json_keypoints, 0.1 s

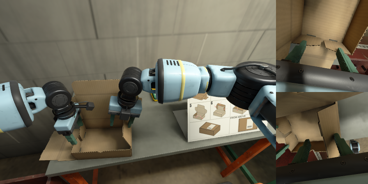R 496 0 132, 2 24 -97, -12 -96 -25, 60. L 518 186 84, -1 0 -100, -99 11 1, 77. Base. Head -10 40. Camera 182 -15 551, 76 -13 -64, -17 -98 0
{"right": {"points": [492.9, -29.7, 248.1, 500.3, 38.1, 141.6, 490.9, -38.7, 122.0]}, "left": {"points": [519.3, 185.9, 203.6, 470.1, 191.2, 84.0, 566.1, 180.3, 83.1]}, "base": [0.0, 0.0, 0.000], "head": [-0.175, 0.697]}

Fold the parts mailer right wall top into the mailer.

{"right": {"points": [492.9, -30.0, 228.2, 501.4, 41.7, 127.5, 494.5, -15.5, 105.2]}, "left": {"points": [517.8, 186.7, 189.6, 465.9, 192.4, 70.9, 563.2, 181.1, 68.3]}, "head": [-0.172, 0.698]}
